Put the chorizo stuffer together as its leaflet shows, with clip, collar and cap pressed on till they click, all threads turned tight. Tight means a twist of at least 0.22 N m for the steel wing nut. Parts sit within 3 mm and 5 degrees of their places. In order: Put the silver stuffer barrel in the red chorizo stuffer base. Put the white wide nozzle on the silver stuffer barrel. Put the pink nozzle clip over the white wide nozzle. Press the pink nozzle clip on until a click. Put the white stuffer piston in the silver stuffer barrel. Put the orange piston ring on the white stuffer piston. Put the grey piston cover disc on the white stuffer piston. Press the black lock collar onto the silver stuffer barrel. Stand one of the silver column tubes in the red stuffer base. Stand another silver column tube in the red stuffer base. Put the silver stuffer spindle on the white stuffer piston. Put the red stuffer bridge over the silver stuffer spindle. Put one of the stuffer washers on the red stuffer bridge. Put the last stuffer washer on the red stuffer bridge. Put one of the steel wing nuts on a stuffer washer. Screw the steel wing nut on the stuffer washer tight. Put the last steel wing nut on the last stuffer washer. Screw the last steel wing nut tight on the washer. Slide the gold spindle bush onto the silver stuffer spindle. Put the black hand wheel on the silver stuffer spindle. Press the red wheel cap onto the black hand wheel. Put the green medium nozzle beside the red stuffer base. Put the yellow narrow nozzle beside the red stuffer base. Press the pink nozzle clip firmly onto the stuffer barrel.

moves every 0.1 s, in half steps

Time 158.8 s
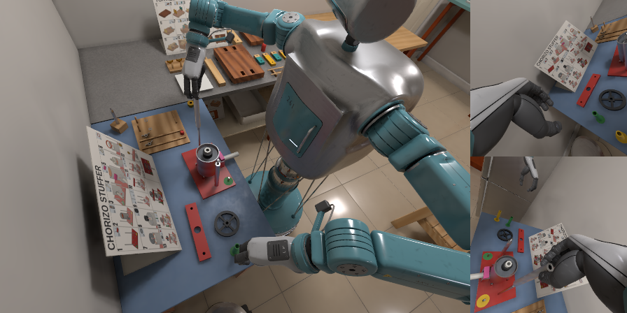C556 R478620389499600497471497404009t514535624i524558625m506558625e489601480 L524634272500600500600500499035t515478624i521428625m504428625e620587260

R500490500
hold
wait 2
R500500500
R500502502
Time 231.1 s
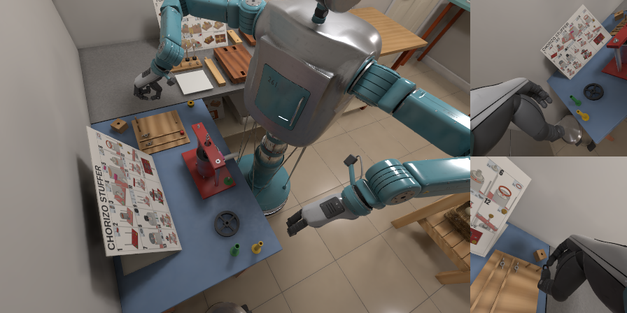C556 R430657417499600501401499486003t518533607i518558608m506543565e454597493 L555634292500600500593500536052t515487624i521420625m504420625e649586315

R555492468499446497500
R555498468500446500500
R555498466500446500500
R555498466498446499500
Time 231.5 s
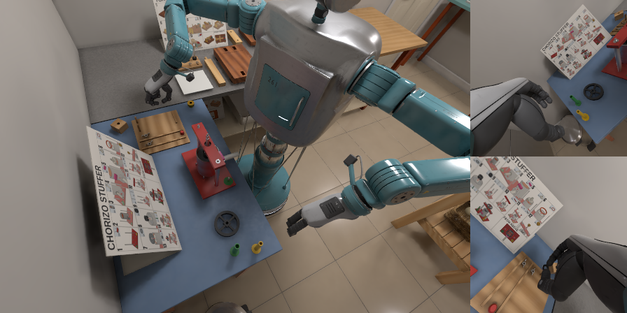C556 R442656410499600501414499449003t518533607i518558608m506543565e454597495 L555634292500600500593500535052t515487624i521420625m504420625e649586315

R555498468499444497500
R556498469501444498500
R555498468500446500500
R555498466498446499500e494494489
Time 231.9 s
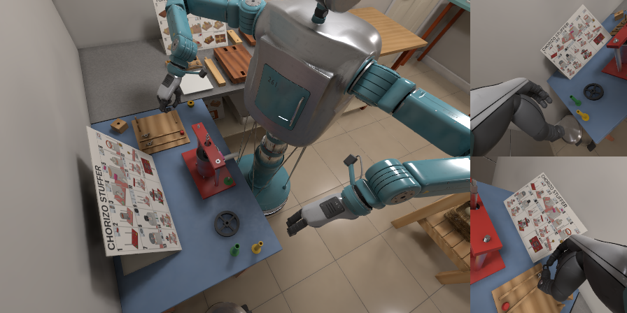C556 R454656403499600501441500419003t518533607i518558608m506543565e454597495 L555634292500600500593500536052t515487624i521420625m504420625e649586315

R555498466498446499500e492492483
R555498468500444500500
R556500469501444498500
R555500468499446497500
